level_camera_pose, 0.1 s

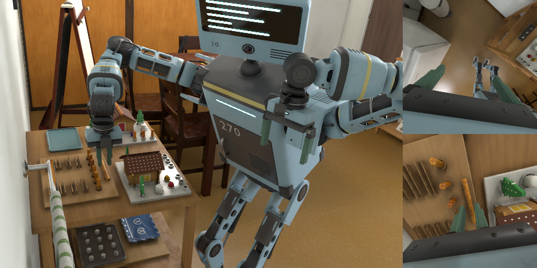R -270 689 1158, 0 100 1, 92 0 40, 21. L 246 451 881, 0 100 0, -70 0 72, 110. Base. Camera 740, 4 43 90, 100 -8 0
R432672540500600501592500540021 L562613470500600500430500572110 B500500500

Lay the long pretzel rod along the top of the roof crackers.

R432674539500600500592500539021
